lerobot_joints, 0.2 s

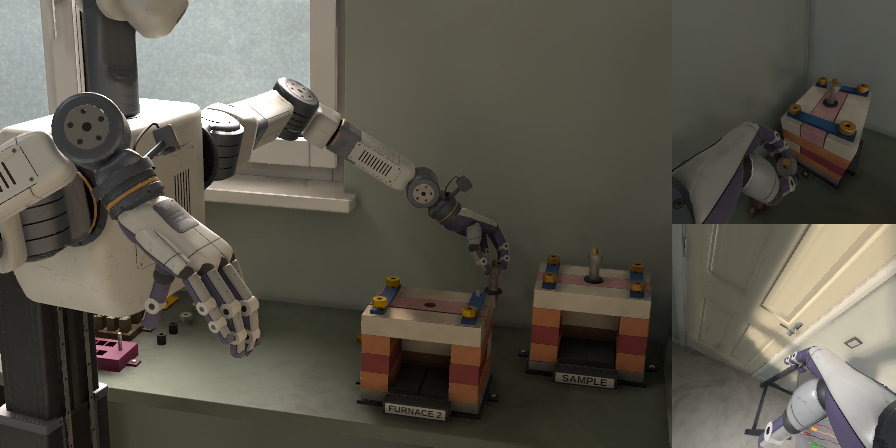R joints 98 89 -64 125 -92 88 -145, 420 -381 491, 0 0 -100, 100 0 0, 96, tips 15 -12 123, 21 106 124, 4 106 125, -13 107 122, -28 104 102. L joints 75 97 -110 75 96 -12 51, 426 744 191, 44 -24 -87, -48 -88 0, 23, tips 15 -28 124, 24 -67 125, 5 -66 125, -10 -42 56, -22 -42 51. Torso joints 820. Base. Camera 929 -1181 896, -39 87 -30, 91 41 0
{"right_j1.pos": 98.2, "right_j2.pos": 89.2, "right_j3.pos": -63.9, "right_j4.pos": 124.7, "right_j5.pos": -91.8, "right_j6.pos": 88.0, "right_j7.pos": -144.5, "right_grip.pos": 100, "right_thumb_x.pos": 15.0, "right_thumb_y.pos": -12.0, "right_thumb_z.pos": 123.1, "right_index_x.pos": 21.1, "right_index_y.pos": 105.7, "right_index_z.pos": 124.2, "right_middle_x.pos": 4.0, "right_middle_y.pos": 106.3, "right_middle_z.pos": 125.3, "right_ring_x.pos": -12.5, "right_ring_y.pos": 106.7, "right_ring_z.pos": 121.6, "right_little_x.pos": -28.1, "right_little_y.pos": 104.4, "right_little_z.pos": 102.2, "left_j1.pos": 75.5, "left_j2.pos": 97.4, "left_j3.pos": -109.7, "left_j4.pos": 74.8, "left_j5.pos": 95.6, "left_j6.pos": -11.8, "left_j7.pos": 51.1, "left_grip.pos": 24, "left_thumb_x.pos": 15.0, "left_thumb_y.pos": -28.1, "left_thumb_z.pos": 124.0, "left_index_x.pos": 23.7, "left_index_y.pos": -66.7, "left_index_z.pos": 125.1, "left_middle_x.pos": 5.5, "left_middle_y.pos": -66.1, "left_middle_z.pos": 124.9, "left_ring_x.pos": -9.6, "left_ring_y.pos": -42.0, "left_ring_z.pos": 56.0, "left_little_x.pos": -21.9, "left_little_y.pos": -41.9, "left_little_z.pos": 51.2, "t1.pos": 819.8, "forward.pos": 0.0, "left.pos": 0.0, "turn_left.pos": 0.0}

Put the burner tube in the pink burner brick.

{"right_j1.pos": 98.2, "right_j2.pos": 89.3, "right_j3.pos": -63.9, "right_j4.pos": 124.7, "right_j5.pos": -91.8, "right_j6.pos": 88.0, "right_j7.pos": -144.6, "right_grip.pos": 100, "right_thumb_x.pos": 14.9, "right_thumb_y.pos": -12.0, "right_thumb_z.pos": 123.1, "right_index_x.pos": 21.1, "right_index_y.pos": 105.6, "right_index_z.pos": 124.3, "right_middle_x.pos": 3.9, "right_middle_y.pos": 106.3, "right_middle_z.pos": 125.3, "right_ring_x.pos": -12.6, "right_ring_y.pos": 106.7, "right_ring_z.pos": 121.6, "right_little_x.pos": -28.2, "right_little_y.pos": 104.3, "right_little_z.pos": 102.2, "left_j1.pos": 85.9, "left_j2.pos": 100.1, "left_j3.pos": -115.2, "left_j4.pos": 75.0, "left_j5.pos": 121.5, "left_j6.pos": -17.5, "left_j7.pos": 15.4, "left_grip.pos": 9, "left_thumb_x.pos": 20.1, "left_thumb_y.pos": -65.1, "left_thumb_z.pos": 107.1, "left_index_x.pos": 20.9, "left_index_y.pos": -46.9, "left_index_z.pos": 117.9, "left_middle_x.pos": 5.2, "left_middle_y.pos": -47.4, "left_middle_z.pos": 116.9, "left_ring_x.pos": -9.7, "left_ring_y.pos": -42.2, "left_ring_z.pos": 55.7, "left_little_x.pos": -21.3, "left_little_y.pos": -41.1, "left_little_z.pos": 52.1, "t1.pos": 819.9, "forward.pos": 0.0, "left.pos": 0.0, "turn_left.pos": 0.0}
